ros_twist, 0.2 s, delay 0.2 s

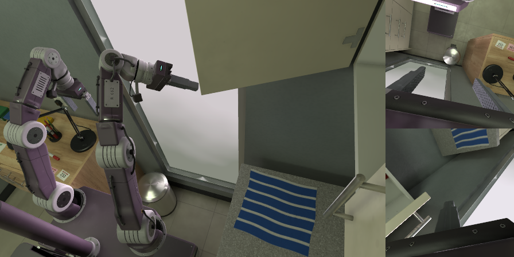R 476 -285 1490, 36 -76 -54, 17 63 -76, 0. L 389 188 1354, 0 0 -100, 0 100 0, 110. Camera -47 -559 2032, 52 32 -79, 34 -93 -15

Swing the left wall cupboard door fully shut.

right_twist: {linear: {x: -0.071, y: -0.099, z: 0.021}, angular: {x: 0.05, y: 0.11, z: -0.12}}
right_gripper: {position: 0.000}
left_twist: {linear: {x: 0.001, y: 0.000, z: 0.000}, angular: {x: 0.00, y: 0.00, z: 0.00}}
left_gripper: {position: 0.110}
